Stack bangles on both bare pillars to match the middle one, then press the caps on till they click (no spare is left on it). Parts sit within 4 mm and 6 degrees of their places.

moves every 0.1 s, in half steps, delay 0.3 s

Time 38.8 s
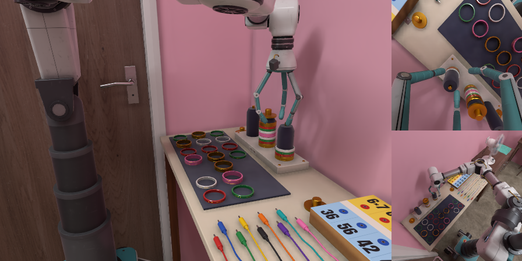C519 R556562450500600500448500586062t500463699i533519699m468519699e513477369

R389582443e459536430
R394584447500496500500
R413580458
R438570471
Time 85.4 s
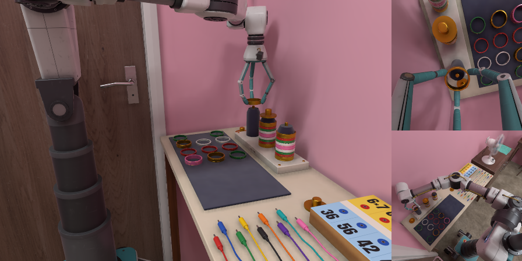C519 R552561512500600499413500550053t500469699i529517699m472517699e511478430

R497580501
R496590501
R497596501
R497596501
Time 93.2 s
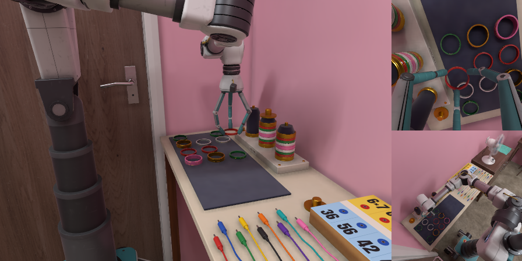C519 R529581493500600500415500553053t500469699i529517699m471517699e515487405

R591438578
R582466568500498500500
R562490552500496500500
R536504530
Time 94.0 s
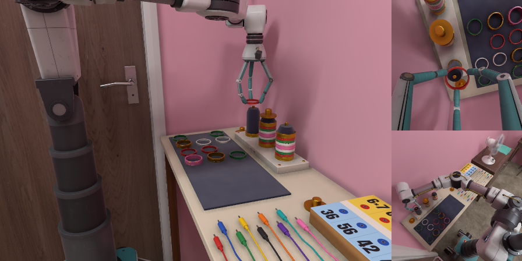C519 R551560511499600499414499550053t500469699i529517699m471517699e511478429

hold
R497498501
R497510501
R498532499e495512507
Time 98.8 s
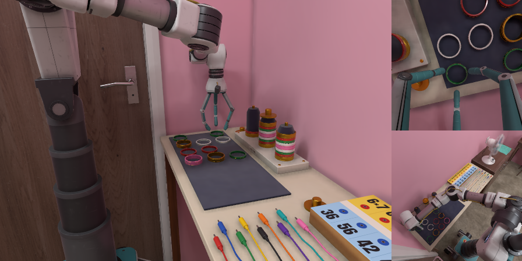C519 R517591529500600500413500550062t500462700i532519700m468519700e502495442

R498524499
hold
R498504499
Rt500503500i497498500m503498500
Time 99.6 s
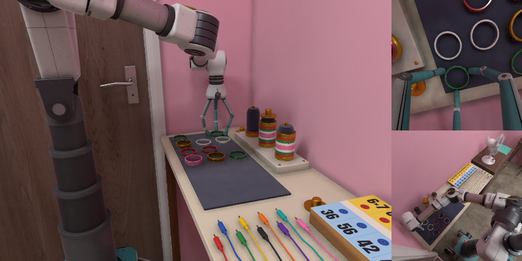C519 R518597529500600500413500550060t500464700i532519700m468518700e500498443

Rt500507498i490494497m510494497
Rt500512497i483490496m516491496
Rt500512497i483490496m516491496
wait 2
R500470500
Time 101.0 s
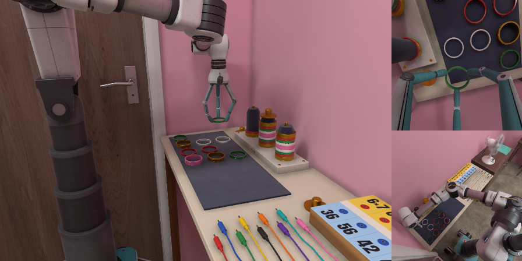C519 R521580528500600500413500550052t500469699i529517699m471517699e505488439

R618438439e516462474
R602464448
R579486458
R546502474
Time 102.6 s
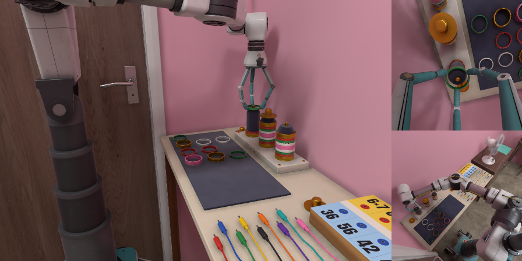C519 R552569511500600500413500550052t500469699i529517699m471517699e510482431

R497576501t500508498i487493497m512493497
R498550499t500503499i496498499m504498499
Rt500499500i501500500m499500500
Rt500499500i501501500m499501500
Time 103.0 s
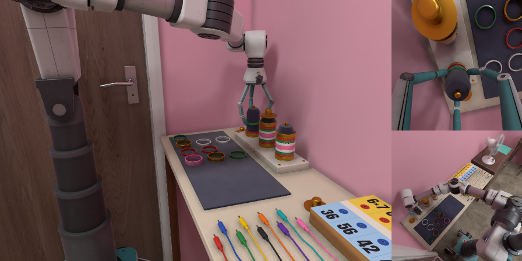C519 R552584511500600499413500550053t500469699i529517699m471517699e507489434

Rt500498500i501501500m499501500
Rt500498500i502501500m498501500
Rt500495500i504502500m496502500
Ri503501500m497502500
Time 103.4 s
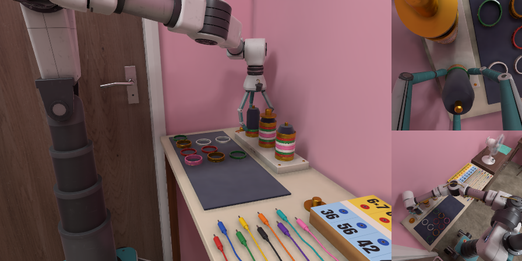C519 R552587511500600500413500550056t500467699i531519699m470518699e507491434

hold
Rt500498500
Rt500499501
hold
hold
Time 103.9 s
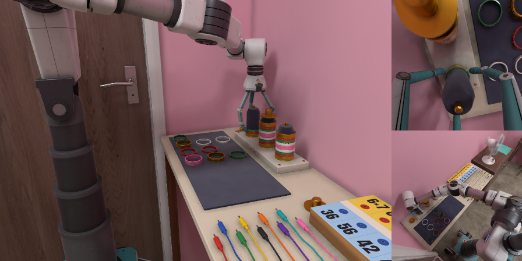C519 R552587511500600500413500550065t500461700i534520699m466520699e507491434

R497468501
R497436501
R497398501
R491376501t500501500i499499500m501499500e522434476
R472372501t500505499i495497499m505497499e523430466
R447388500t500501500i499499500m501499500
R415444499
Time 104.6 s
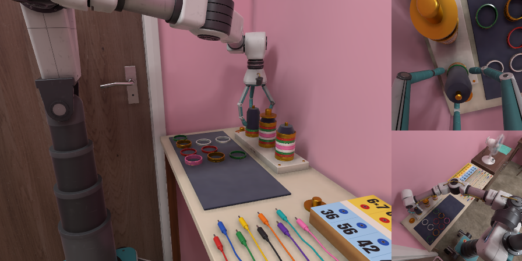C519 R552580511500600500413500550065t500461700i534520699m466520699e508488432

R394504498m498501501
R386558499
R387588499e498548482
R404608499e492558493
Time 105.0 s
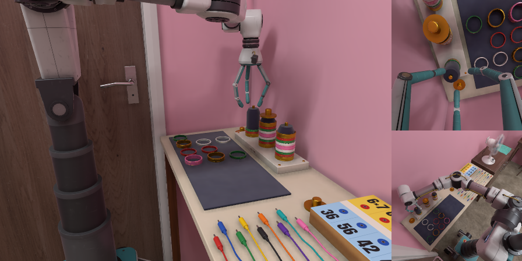C519 R546562511501600500413500550061t500463700i532518699m468518699e512478426

R422618499e487564502
R447612500e483562505
R468592501
R483560500
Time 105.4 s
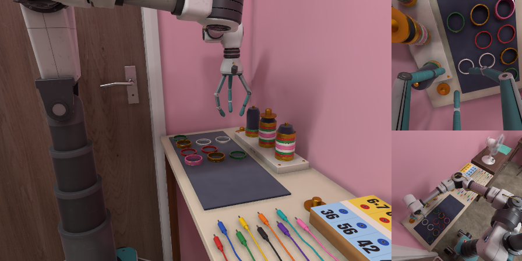C519 R529573511500600500413501550062t500462700i533519699m467519699e513484422

hold
hold
hold
hold
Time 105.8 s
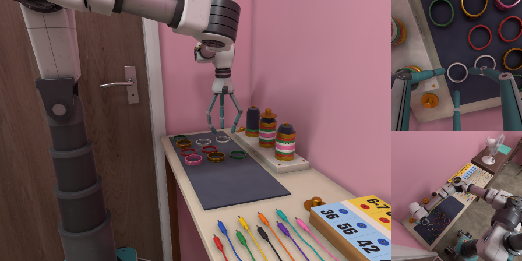C519 R522589511500600499413500550062t500462700i533519699m467519699e510493423

hold
R497512501
R497526501
R497536501
R499536502
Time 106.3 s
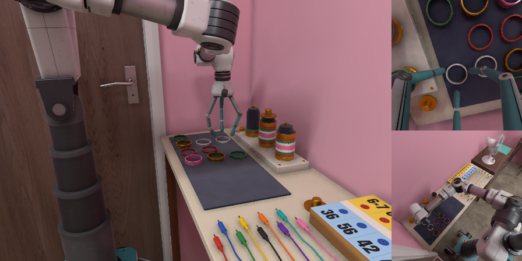C519 R522591511500600500413500550062t500462700i533519699m467519699e510494423

R499524502
R497514501
hold
Rt500503500i498499500m502499500
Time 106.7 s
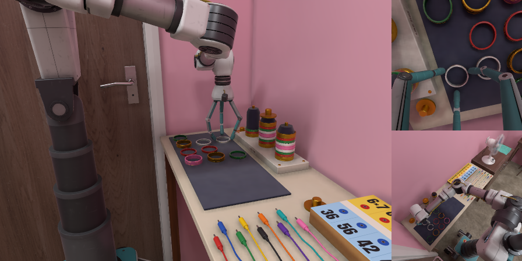C519 R522596511500600500413500550062t500462700i533519699m467519699e509496424

Rt500505500i496498500m504498500
Rt500505500
Rt500505500i496498500m504497500
Ri496498500m504497500
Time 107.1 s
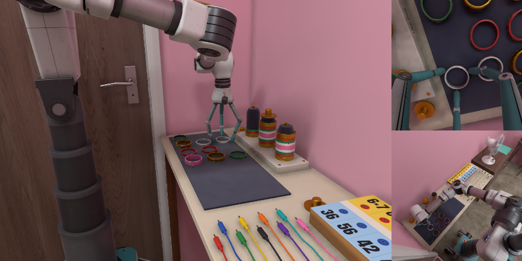C519 R522597511500600500413500550062t500463700i532519699m468519699e509497424

Rt500501500i499499500m501499500
Rt500506499i493495499m506496499
Rt500511497i487492497m513493497
Rt500514497i483490496m516491496
Rt500512497m516491496
hold
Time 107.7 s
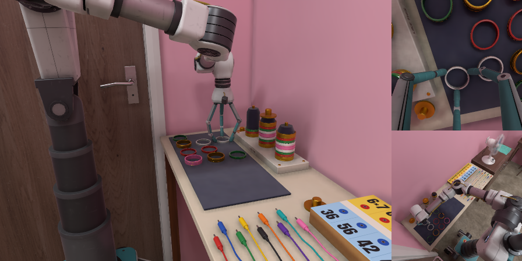C519 R522597511500600500413500550054t500468700i530517699m471517699e509497424

hold
R497474501
R499444502
R508406503
R513382500e522434487
R529370502e521426490
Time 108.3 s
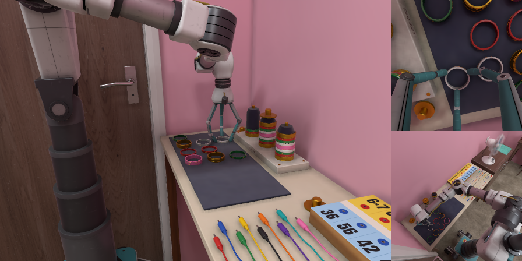C519 R522597511500600500413500550053t500469699i529517699m472517699e509497424

R544370503e517426495
R564380504e511436506
R584394503e505444515
R603414503e499454527
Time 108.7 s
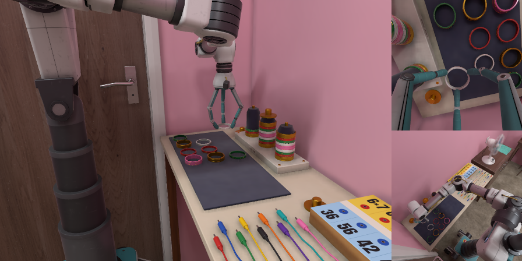C519 R525581511500600500413500550052t500469699i529517699m472517699e512488422

R609434504
R597464503
R576490502
R544502501
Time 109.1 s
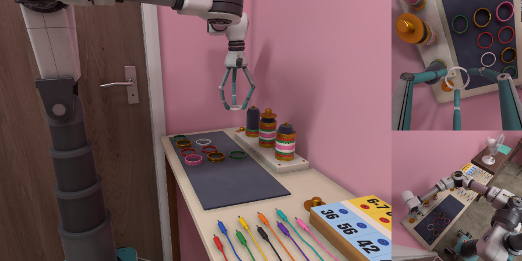C519 R537564511500600500413500550052t500469699i529517699m472517699e513479423

R521504501
hold
hold
hold
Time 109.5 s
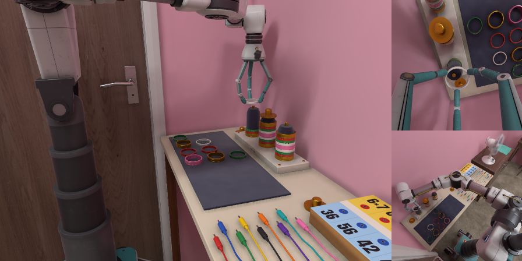C519 R551560512499600500413499550052t500469699i529517699m472517699e512477429

R500518500501502498500
R501540498
R499560497
R498572499
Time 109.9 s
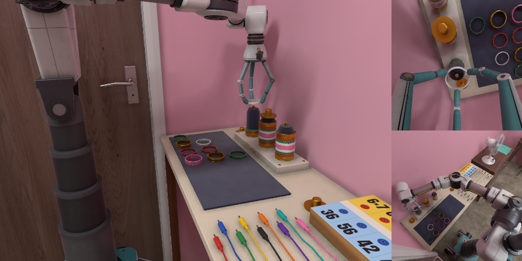C519 R552560512500600500413500550052t500469699i529517699m472517699e511477429

R497582501
R497590501e482548525
R497584501e482542525
R497570501t500508498i487493497m512493497
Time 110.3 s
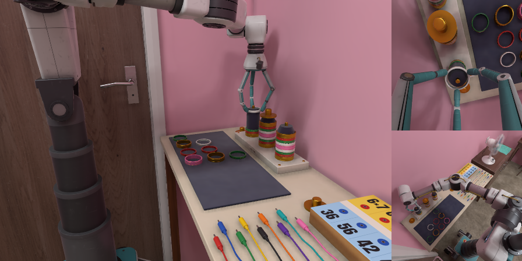C519 R552570511500600500414500551052t500469699i529517699m472517699e511482430

R497546501t500503499i496498499m504498499
Rt500499500i501500500m499500500
Rt500499500i501500500m499501500
Rt500498500i501501500m498501500
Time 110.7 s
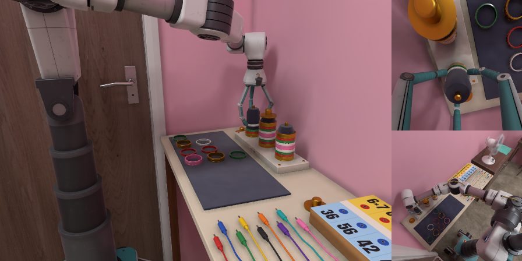C519 R552583511500600500414500551053t500469699i529517699m471517699e508488433

Rt500498500i502501500m498501500
Rt500495500i504502500m496502500
Ri503501500m497501500
Rt500496500
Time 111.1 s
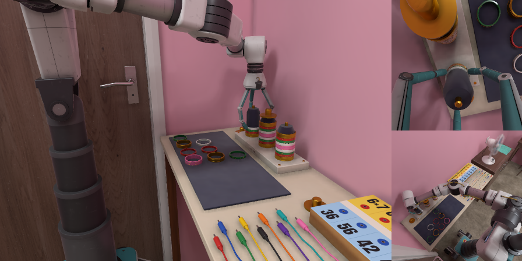C519 R552585511500600500414500551058t500466699i531519699m469519699e507490433

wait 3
R496470499
R496440501
R497402501500502500500
R492382497t500502500i499499500m501499500e521440478
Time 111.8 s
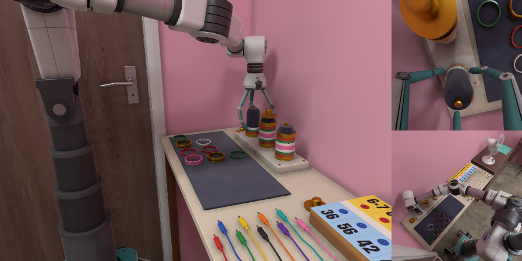C519 R552585511500600500414500551066t500461699i534520699m466520699e507490433

R471386479500504500500t500503500i495497499m504497500e530440451
R445408459500506500500t500501500i499499500m501499500e534450423
R419452436499506502500t500503500i495497500m505497500e532472399
R402494424499506502500t500499501i502501501m499501501
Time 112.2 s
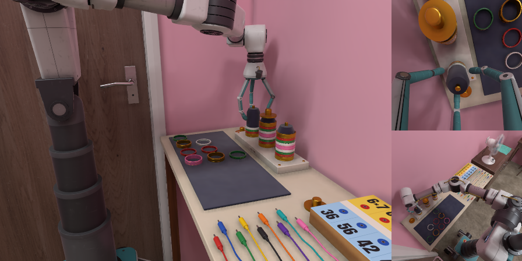C519 R552573511500600500414500551065t500461699i534520699m466520699e510484430

R394524417499506502500m498501500
R392542416499506502500
R392546416499506502500
R391548418499506502500e501526415
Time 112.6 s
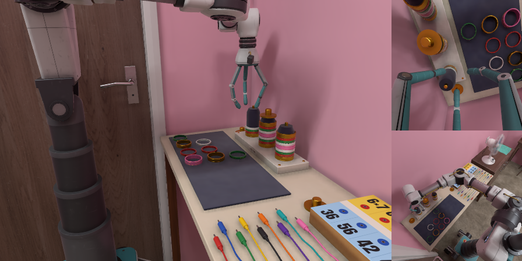C519 R542563503501600500416501554057t500464699i530517699m470517699e515478415

R390550417497506501500
R391550418499508502500
R391550418
R391550418499506502500
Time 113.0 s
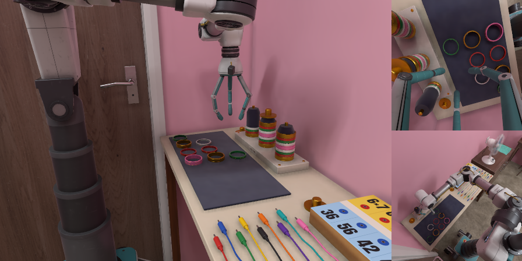C519 R526570490501600500418500557063t500462700i533519700m467519699e517482399

R395554419499506502500
R400558423499506502500
R420560439500506500500
R441556457500506500500
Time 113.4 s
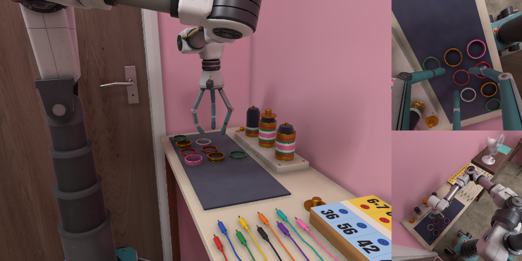C519 R509578477501600500420500560063t500462700i533519700m467519699e515487387

R466540477
hold
hold
hold
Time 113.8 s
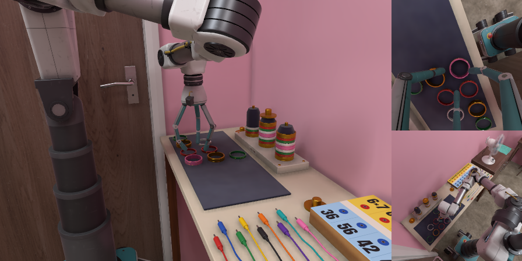C519 R495588466501600500422500562063t500462700i533519700m467519699e512495378

hold
R497498501
R497506501e502494501
R498520499498500499500e499504502
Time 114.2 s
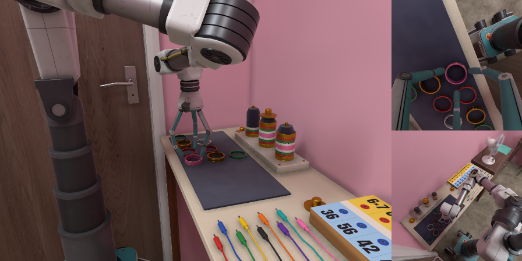C519 R493590464500600500422500563063t500462700i533519700m467519699e511497377

R501532498
R500536500
R498530499
R497518501
R497508501
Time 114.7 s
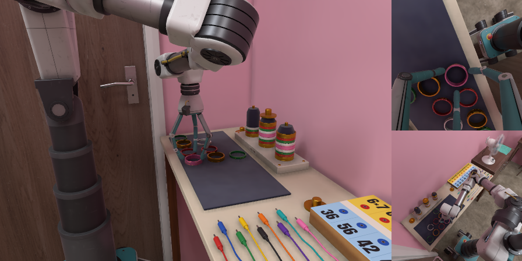C519 R494594464500600499422501563063t500462700i533519700m467519699e511497378

hold
Rt500506500i495497500m504498501
hold
Rt500506500m504498500
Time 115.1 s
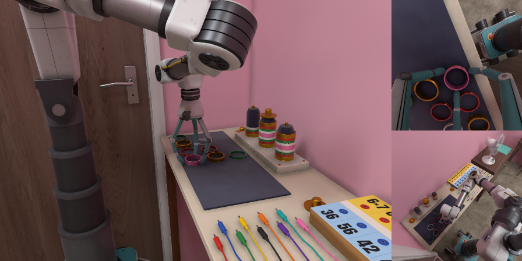C519 R494597464500600499422501563063t500462700i533519700m467519699e511499378

Rt500502499i498499499m502499499
Rt500506498i492495498m508495498
Rt500511497i486492496m514492496
Rt500513497i483490496m517490496
hold
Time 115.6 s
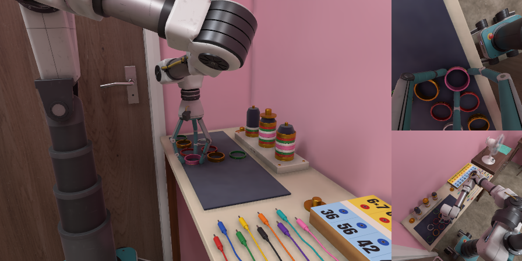C519 R494597464500600500422500563056t500467700i530517700m469518700e510499378

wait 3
R502474505500498500500
R510448512500496500500
R532424529
R553416547500494500500
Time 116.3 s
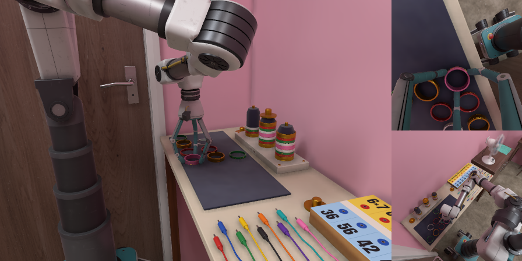C519 R494597464500600499422501563053t500469699i529517699m471517699e510499378

R574420565500494500500
R585428576500494500500
R594436581500494500500
R596440582500494500500e515454569
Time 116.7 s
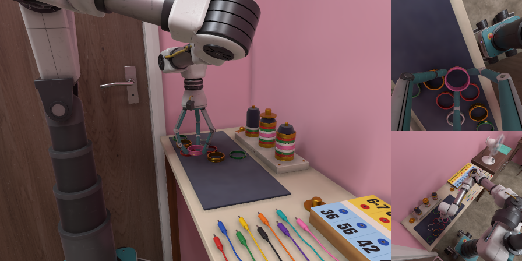C519 R498588467500600500421500562053t500469699i528517699m470517699e513494380

R596442582500494500500
R596440582501494498500
R596442582501494498500
R596442582501494498500
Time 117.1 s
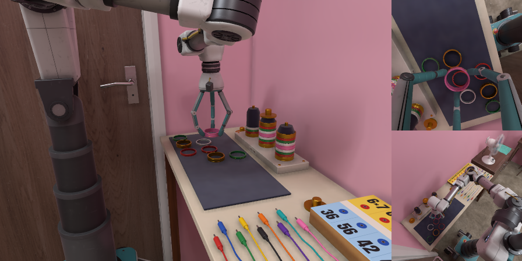C519 R514577481500600499419500558053t500469699i528517699m470517699e516485393

R595442584501494498500
R595442584501492498500
R596446582
R594454581501494498500e477478609
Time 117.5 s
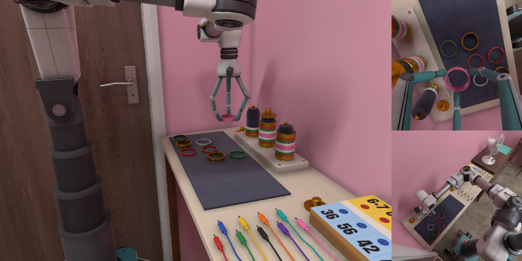C519 R528569492500600499417500556053t500469699i528517699m470517699e517481403

R578476567500494500500e474486601
R558494551501494498500
R534504529
R516504514i484489496m517492496
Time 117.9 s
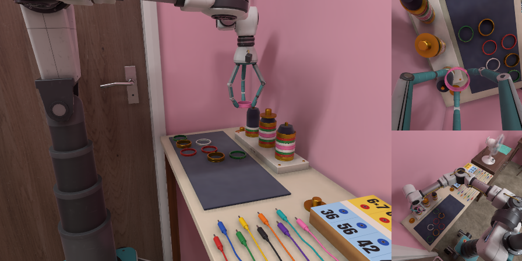C519 R544561505500600500415500553053t500469699i528517699m470517699e515477419

hold
hold
hold
R497498501
